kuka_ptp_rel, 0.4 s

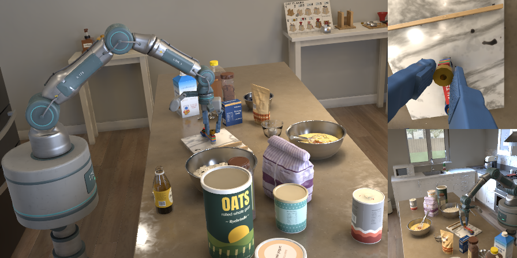R joints -11 49 79 0 52 -71, 675 124 74, 0 0 -100, -99 15 0, 25. Torso joints 272. Base. Camera 620 -1702 853, -1 92 -39, 99 -3 -10

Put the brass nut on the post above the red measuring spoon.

PTP_REL {A1 -0.36, A2 0.28, A3 0.03, A4 -0.39, A5 -0.53, A6 12.09}
GRIP(15.8)
